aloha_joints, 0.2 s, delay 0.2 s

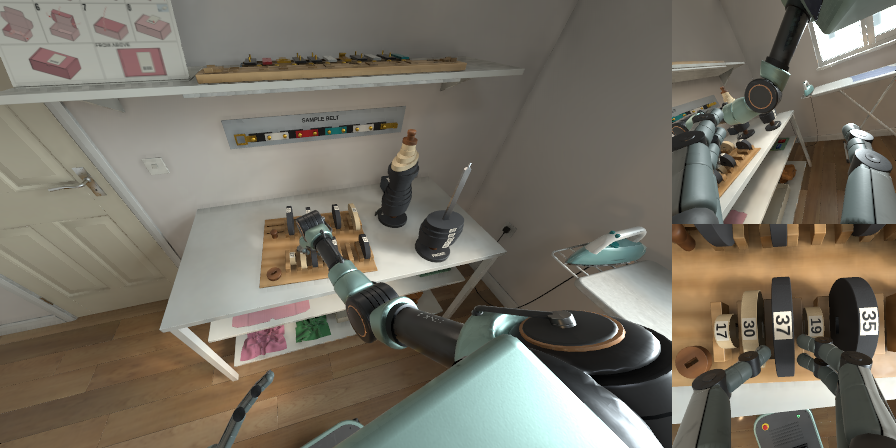R joints 37 -6 57 -12 -75 110, 680 -205 100, 33 -10 -94, -27 -96 1, 28, tips 0 -23 145, 12 22 147, -12 22 147. L joints -50 6 138 -82 77 154, 196 18 309, 15 -99 5, -90 -16 -40, 126, tips 0 75 145, 12 -74 147, -12 -74 147. Torso joints 797. Base. Head -26 43. Camera 127 -36 784, 66 -32 -68, -44 -90 0
[-0.867, 0.107, 2.405, -1.437, 1.345, 2.682, 1.00, 0.000, 0.075, 0.145, 0.012, -0.074, 0.147, -0.012, -0.074, 0.147, 0.647, -0.107, 0.988, -0.208, -1.311, 1.919, 0.22, 0.000, -0.023, 0.145, 0.012, 0.022, 0.147, -0.012, 0.022, 0.147, 0.797, 0.000, 0.000, 0.000, -0.451, 0.752]

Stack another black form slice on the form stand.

[-0.867, 0.107, 2.405, -1.437, 1.345, 2.682, 1.00, 0.000, 0.075, 0.145, 0.012, -0.074, 0.147, -0.012, -0.074, 0.147, 0.646, -0.106, 0.980, -0.207, -1.303, 1.920, 0.14, 0.000, -0.019, 0.145, 0.012, 0.015, 0.147, -0.012, 0.017, 0.147, 0.797, 0.000, 0.000, 0.000, -0.450, 0.752]
